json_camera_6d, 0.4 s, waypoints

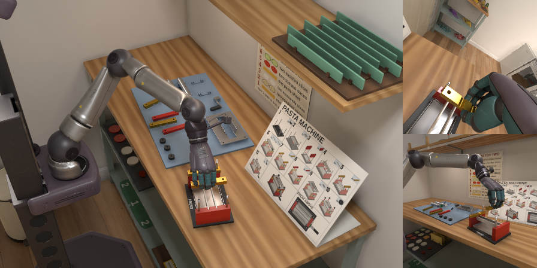R 23 152 1549, 3 76 65, 24 63 -74, 15, tips 16 32 124, 21 62 125, 4 62 125, -13 61 121, -28 59 110. Base. Camera 1290, -1 -76 -65
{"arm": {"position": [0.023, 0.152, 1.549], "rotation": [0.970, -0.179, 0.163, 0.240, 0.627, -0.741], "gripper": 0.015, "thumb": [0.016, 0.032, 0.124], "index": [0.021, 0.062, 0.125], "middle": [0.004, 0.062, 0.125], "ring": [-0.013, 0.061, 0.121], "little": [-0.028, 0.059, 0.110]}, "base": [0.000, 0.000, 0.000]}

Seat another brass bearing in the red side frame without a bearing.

{"arm": {"position": [0.037, 0.188, 1.530], "rotation": [0.971, -0.182, 0.157, 0.237, 0.626, -0.743], "gripper": 0.001, "thumb": [0.015, 0.044, 0.120], "index": [0.020, 0.055, 0.123], "middle": [0.005, 0.057, 0.123], "ring": [-0.013, 0.060, 0.121], "little": [-0.028, 0.060, 0.110]}, "base": [0.000, 0.000, 0.000]}
